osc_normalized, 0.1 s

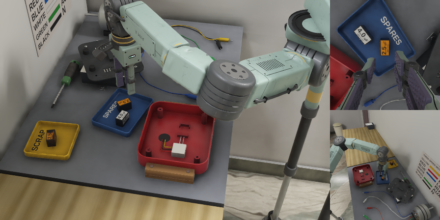R 682 -79 91, 0 0 -100, 41 -91 0, 34. Base. Camera 659 885 886, -6 -73 -68, -100 8 0

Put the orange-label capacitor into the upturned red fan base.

[0.012, 0.004, -0.025, 0.000, 0.000, 0.000, 0.43, 0.000, 0.000, 0.000]
